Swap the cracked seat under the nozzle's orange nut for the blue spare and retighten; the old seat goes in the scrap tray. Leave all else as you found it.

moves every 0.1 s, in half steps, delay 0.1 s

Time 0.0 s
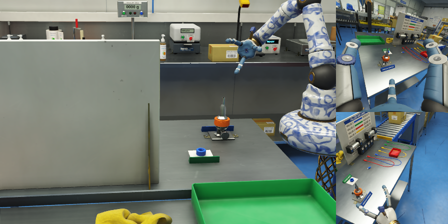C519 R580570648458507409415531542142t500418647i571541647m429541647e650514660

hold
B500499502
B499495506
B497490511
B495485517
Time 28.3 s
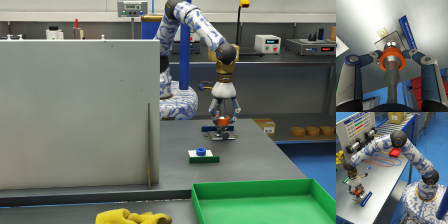C519 R554622584500600500564500577051t500467645i529517646m470516646e507523640

R500500500500392500500
R500500500500392500500
R500498500500392500500
R500500500500392500500
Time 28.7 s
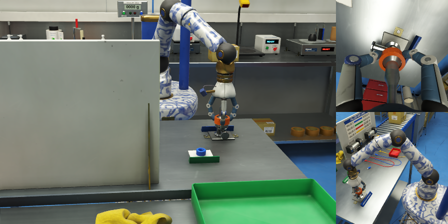C519 R554621584500600500487500599051t500467645i529517646m470516646e502525637

R500500500500398500500
R500500500500438500500
R500500500500478500500
hold
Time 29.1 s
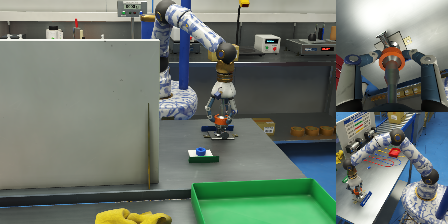C519 R554621584500600500434500576051t500467645i529517646m470516646e499526635

hold
Rt500517494i478486490m524488490e494504496
R500500500500502500500t500506499i492495498m509496498
R500500500500506500500t500499500i500501500m499500500e493504494
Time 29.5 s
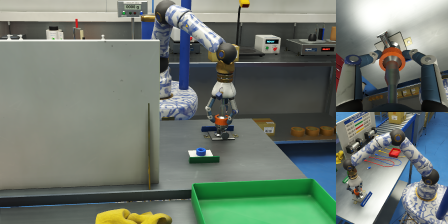C519 R554621584500600500434500575051t500467645i529517646m470516646e499527634

R500500500500516500500t500499500i501501500m499500500e494504496
R499500498500552500500t500499500i501501500m499500500
R500500500498588501500t500498500i501501500m498501500
R501500502498606501500t500496500i502502500m498501500
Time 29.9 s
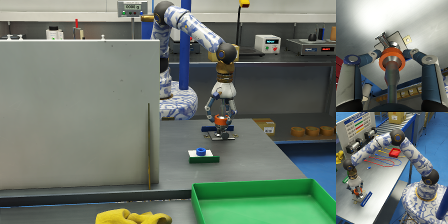C519 R554621583500600500458500591056t500465646i531518646m468518646e500526635

R498500501500610500500t500497500i502502500m498501500
R500498500500608500500t500499500
R500498500500610500500t500499500i502501500m499501500
R500500500500610500500m499501500
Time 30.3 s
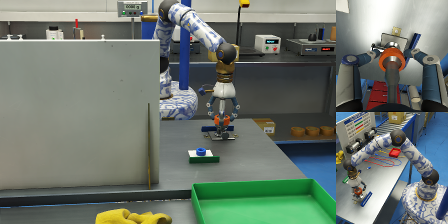C519 R554621584500600500537500593061t500461646i533520646m466519646e505524638

R500500500500610500500t500498500i502500500
R500500500500610500500
R500500500500608500500t500499501
R500498500500610500500
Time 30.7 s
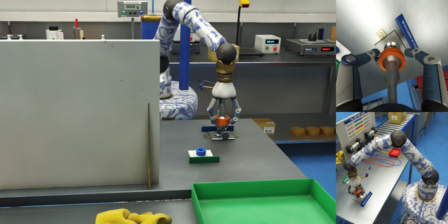C519 R554622584500600500594500535064t500460646i535520646m466520646e509523641

R500498500500608500500m499501500
R500500500500610500500
R500500500500608500500
R500500500500608500500
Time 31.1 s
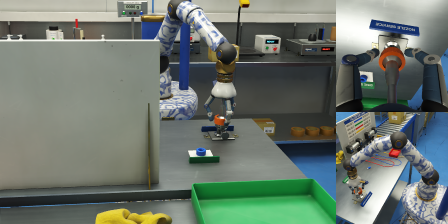C519 R554622584500600500589500454065t500459647i535520646m465520646e514523644

R500500500500608500500
R500500500500610500500
R500500500500610500500
R500500500500610500500
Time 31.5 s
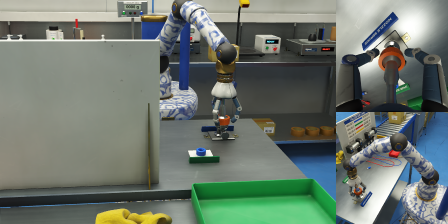C519 R554622584500600500526500404065t500459647i535520646m465520646e518523647

R498500501500608500500
R498500501500608500500
R500500500500610500500
R500500500500610500500
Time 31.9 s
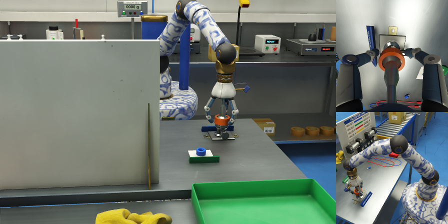C519 R554622584500600500447500415065t500460647i535520646m465520646e522523649

R500500500498608501500
R500498500498608501500
R501498502500610500500
R500500500500608500500
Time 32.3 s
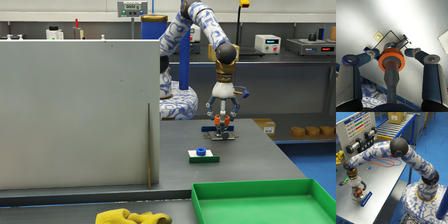C519 R554622584500600500402500482065t500460647i535520646m465520646e527524652

R500502500500608500500e532510516
R501500502500610500500
R501500502500610500500e534514517
R500500500500608500500
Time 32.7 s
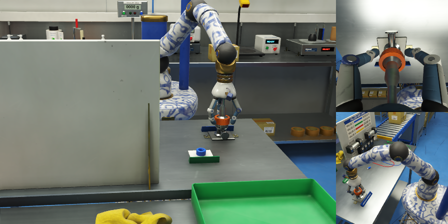C519 R554622584500600500420500560065t500460647i535520646m465520646e534526656

R500500500500600500500e534518515
R500500500500564500500
R500500500500522500500
hold
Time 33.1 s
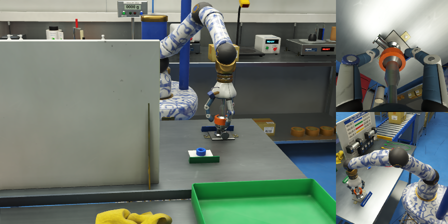C519 R554622584500600500467500594065t500460647i535520646m465520646e539529658

hold
Rt500503500i498499501m502499501
R500500500500498500500t500506500i496498501m504498501
R500500500500496500500i496498500m504498500
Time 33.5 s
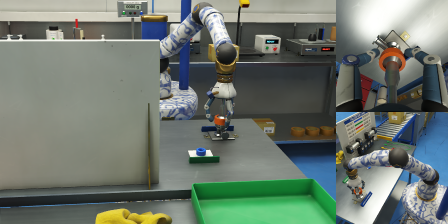C519 R554622584500600500467500594061t500462647i534519647m466520647e539529658

R500498500500496500500t500505500i495497500m505497500
R500498500500494500500t500504499i494497499m505497499
R500500500500482500500t500516495i481489493m519489493
R500500500500446500500t500526490i470482485m530483485
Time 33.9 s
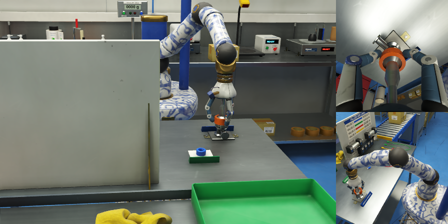C519 R554622584500600500460500592053t500466647i530518647m470517646e538529657

R500498500500410500500t500524490m528484486
R500498500500394500500t500520492i476485488m524486489
R500498500500392500500t500517494i479486491m521489492
R498498501500392500500t500515495i481486492m520490493
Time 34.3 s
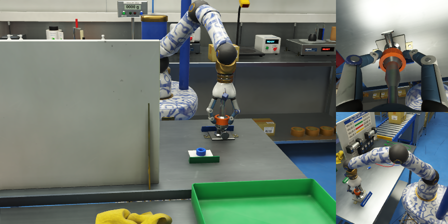C519 R554622584500600500409500541051t500467646i529518646m470517646e533526655

R498498501500392500500i482487492m519490493
R498498501500390500500t500515495
R499498498500390500500i483487493m519491493
R499498498500390500500t500515495
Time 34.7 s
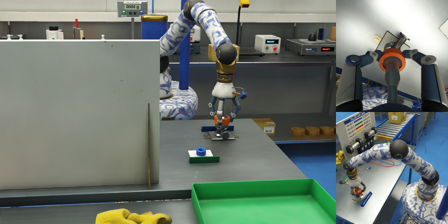C519 R554622584500600500408500460052t500467646i529518646m470517646e527524652

R499498498500392500500
R499498498500392500500
R499498498500390500500t500516494i481487492m520490492
R499498498500390500500
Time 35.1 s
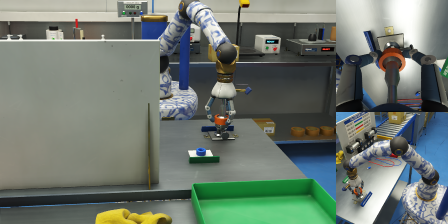C519 R554622584499600500467500406052t500466646i530517646m471517646e522523649

R499498498500392500500
R499498498502392499500t500519493i479486490m522489491
R499498498502392499500t500521493i477485489m524488490
R502498499500390500500i476485489e486500491
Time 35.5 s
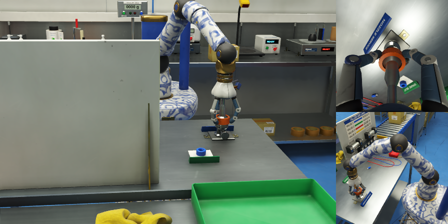C519 R554622584500600500547500411051t500466646i530516646m471516646e517522647

R502498499500390500500
R500498500500392500500t500520493m523488490
R500498500500392500500i477486490m522488491
R500498500500390500500
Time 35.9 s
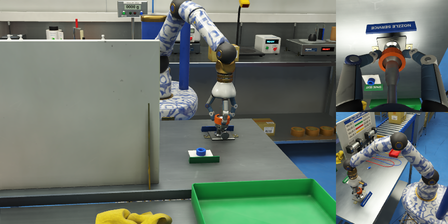C519 R554622584500600500597500474051t500466646i530516646m471516646e513522644

R500498500500390500500
R500498500500392500500
R500498500500392500500t500519493i478486490m521489491
R500498500500392500500
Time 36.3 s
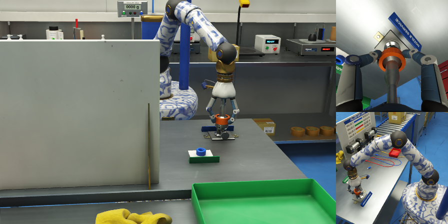C519 R554621584500600500584500554051t500466646i530517646m471516646e509523641

R500498500500392500500
R500498500500390500500
R500498500500392500500i478485490m522488491
R498500501500392500500
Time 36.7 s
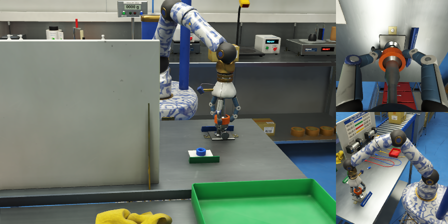C519 R555621584500600500518500598051t500466646i530517646m471517646e504524638

R498500501501390502500
R500500500501390502500
R499500498500400500500
R497498499500438500500
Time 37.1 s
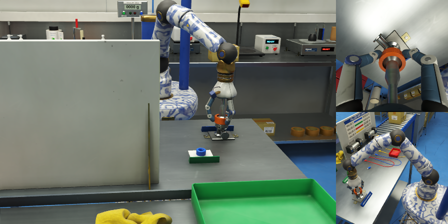C519 R554621584500600500442500581051t500466646i530516646m471517646e499527634

R498498501500478500500
R500500500
hold
Rt500515495i483489493m517490493
Rt500505499i494496499m506496499
Rt500499500i501500500m499500500
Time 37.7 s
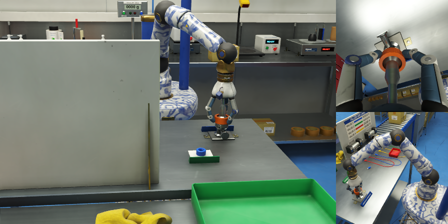C519 R554621584500600500434500575053t500466646i530517646m470517646e499527634

Rt500499500i501500500m499501500
Rt500498500i501501500m499501500
Rt500498500i502501500m499501500
Rt500497500i503501500m498501500
Rm498502500
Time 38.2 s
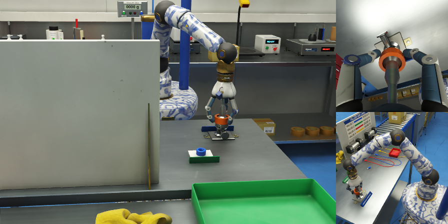C519 R554621584500600500434500575059t500462646i533518647m468519646e499527634

Rt500499500m498501500
Rt500499500i501501500m498501500
hold
Ri500501500
R500496500i500501500
R500488500500506500500
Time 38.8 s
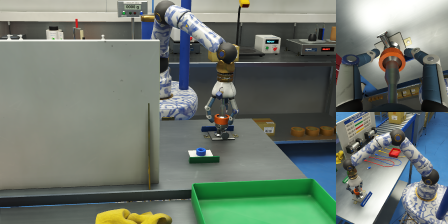C519 R554621584500600500434500575063t500461646i534519647m466520646e499527634

R498476501500514500500
R498466501500524500500
R500462500500528500500
R500476500500520500500
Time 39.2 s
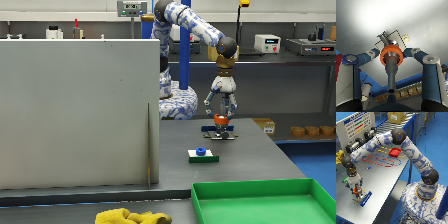C519 R554614584500600500447500585063t500461646i534520647m466520646e499524637

hold
R499498498
hold
R500498500500502500500t500502500i498499500m502499500
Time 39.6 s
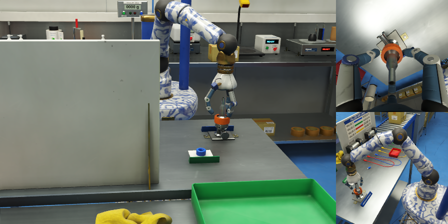C519 R554613583500600500450500587063t500461646i534520647m466520646e499524637

R500494500500516500500t500504500i496498500m504497500
R500492500500532500500t500504500i496498500
R501494502500556500500t500504500i496498500m504497500
R501498502500576500500t500504500i496498500m504498500
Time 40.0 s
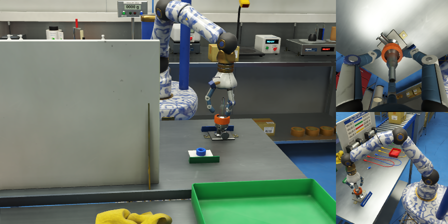C519 R554612583500600500473500596054t500465646i531518647m470517646e500523639

R500500500500584500500t500504500i496498500m504498500
R500498500500586500500t500504500i496498500m504498500
R500498500500586500500t500504500i496498500m504498500
R500500500500588500500t500504500i496498500m504498500
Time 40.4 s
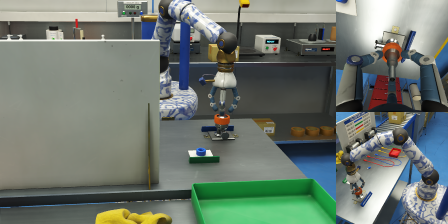C519 R554612584500600500536500593044t500470646i526515646m474515646e504522641

R500500500500588500500t500504500i496497500m504498500
R498500501500580500500t500504500i496497500m504498500
R498498501500550500500t500504500i496497500m504498500
Rt500504500i496498500m504498500
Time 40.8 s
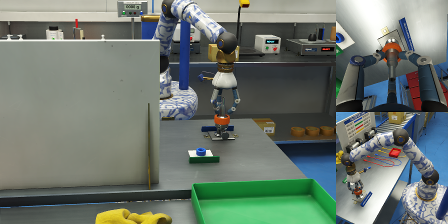C519 R554612584500600500579500561034t500475646i521512647m479512646e506521643

R500500500t500504500i496498500m504498500
Rt500504500i496498500m504498500
Rt500504500i496498500m504497500
Rt500504500i496498500m504497500
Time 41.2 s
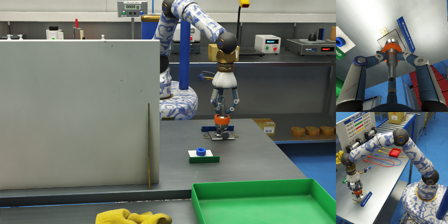C519 R554612584500600500580500560024t500480646i517510647m483510647e506521643

Rt500504500i499500500m502499500
Rt500504498i494496497m506497497
Rt500513493i481489489m518489489
Rt500522487i471483479m529483479
Rt500524485i469482476m531482476
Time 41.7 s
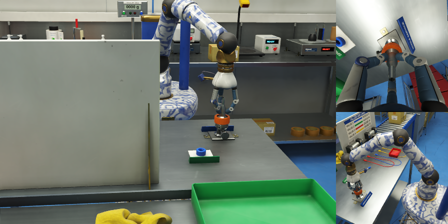C519 R554612584500600500580500560019t500483646i515509646m485508646e506521643

Rt500524486
Rt500523487m530483477
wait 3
R500498500
hold
R500498500
hold
hold
R500494500
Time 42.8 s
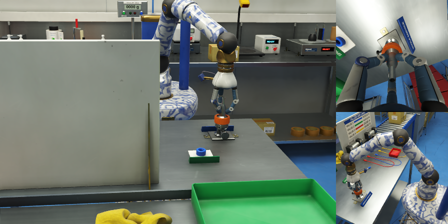C519 R554612584500600500580500560018t500483645i515508646m485508646e506521643

R500488500
R500484500
R498486501
R500486500
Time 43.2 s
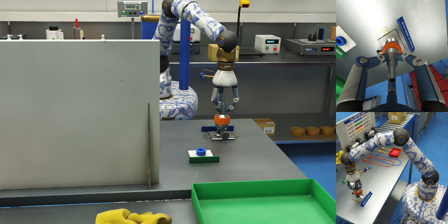C519 R554610584500600500580500560018t500483645i515508646m485508646e506521644

R500486500
Ri469484477m531484477
hold
hold
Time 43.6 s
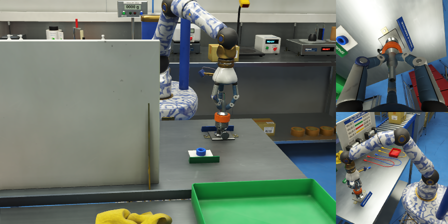C519 R554608584500600500580500560018t500483645i515509646m485509646e506520644

hold
R500486500
R496472501
R479466502
R458468501
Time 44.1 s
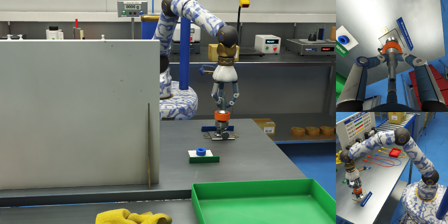C519 R554604584500600500580500560018t500483645i515509646m485509646e504519646

R431484503
R410498505
R399504505
R396506504
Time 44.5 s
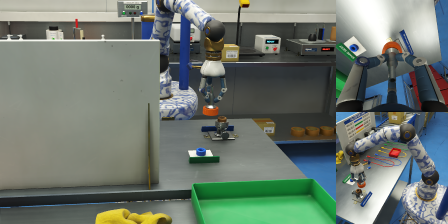C519 R537602584500600500580500560018t500483645i515509646m485509646e496514652

R403516503
R413532503
R445554502
R472570500
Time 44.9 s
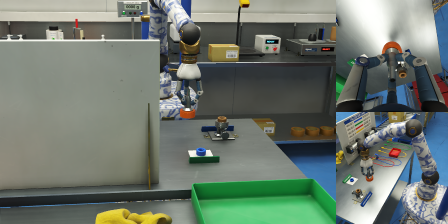C519 R517608585500600500580500560018t500483645i515509646m485509646e491512654

R489572500
R496562501
R501544502
R502526499
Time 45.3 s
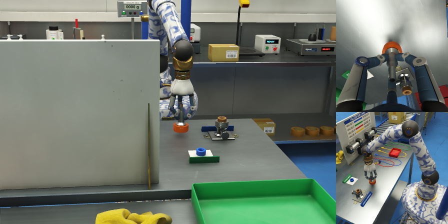C519 R515622585500600501580500560018t500483645i515509646m485509646e491515648

R500520500
R500518500
R500516500
R500514500
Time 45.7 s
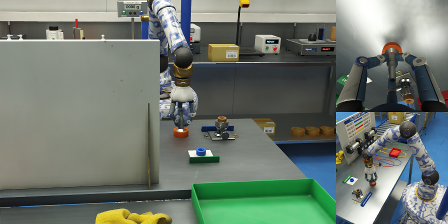C519 R515627585500600500580500560018t500483645i515509646m485509646e491517646

R500508500
hold
hold
Rt500518490i473485481m528487481
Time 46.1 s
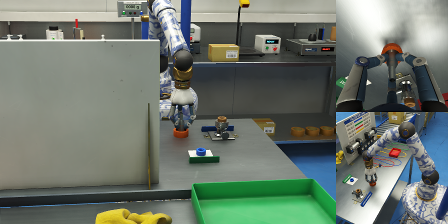C519 R515629585500600500580500560018t500483645i515509646m485509646e491517646

Rt500511496i481490490m519492490
Rt500486506i505504504m495504504
Rt500453506i529517506m471517506
Rt500441501i547527502m453527502
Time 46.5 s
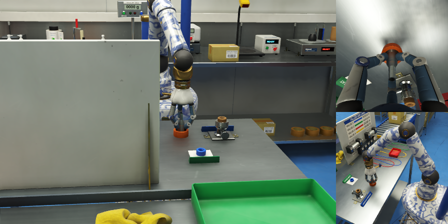C519 R515629585500600500580500560040t500467652i522513650m478513650e491517646

Rt500458498i540523500m453527498
Rt500477494i530517494m467518494
Rt500492497i517510495
Rt500494498
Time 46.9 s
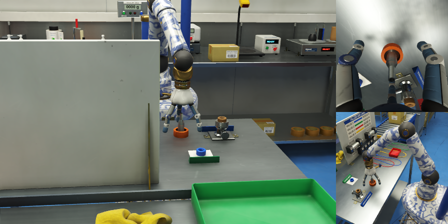C519 R515629585500600500580500560141t500421647i566538648m431540648e491517646

Rt500498499
Rt500498500
R500498500t500507500i497498500m503498500
R500490500t500514500i492495500m508495500
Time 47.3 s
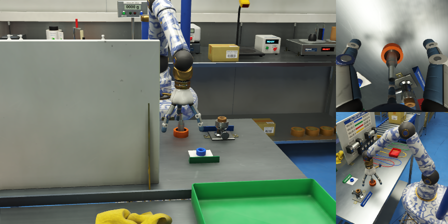C519 R515629585500600500580500560142t500420647i570540647m430540647e491517646

R500478500t500511500i490494500m510494500
R500462500t500508499i491495499m510495499
R501448502t500505500i491495500m510495500
R503432501t500504500i490494500m510495500
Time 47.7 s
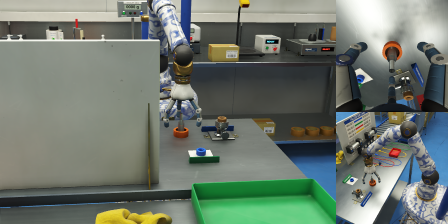C519 R515621585500600500580500560116t500434647i558533647m443533646e491515650

R511428500500500500500t500505500i490494500m511494500
R534438500t500506500i490494500m510494500
R559456498t500507500i490494500m510494500
R576482496t500508500i490494500m510494499
